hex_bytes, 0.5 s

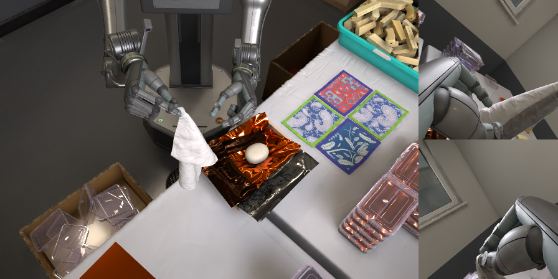R -60 637 491, 82 25 -51, -43 -33 -84, 0, tips 15 47 149, 20 60 149, 7 54 74, -12 51 67, -26 50 60. L 51 807 601, -71 16 -68, -69 0 72, 16, tips 18 -32 148, 18 -79 149, 7 -52 89, -12 -48 79, -25 -46 71. Camera 1842, 2 84 55, 100 -2 0

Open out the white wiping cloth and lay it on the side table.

800800801800800800FFF800800800800800800800800800800800800800800800800808813800800800DCB800800800800800800800800800800800800800800800
